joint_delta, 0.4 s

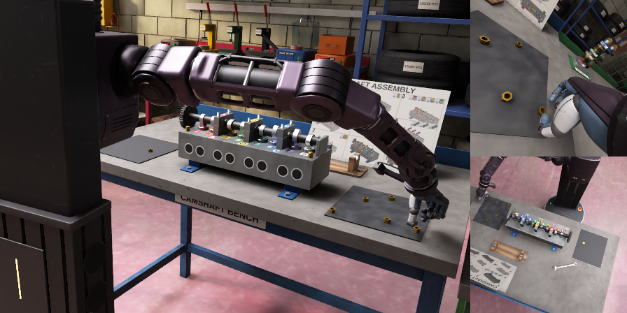R joints 37 95 -80 62 136 -20 -26, 314 -682 18, 0 0 -100, 86 -52 0, 15, tips 14 20 90, 14 59 92, 5 37 63, -8 34 55, -18 33 50. Torso joints 641. Base. Camera -676 -611 445, 89 34 -31, 37 -93 5

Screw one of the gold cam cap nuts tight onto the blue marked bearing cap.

R504475472477556516450493t501503500i501492500m500500501r500500500l500500500 B500500500
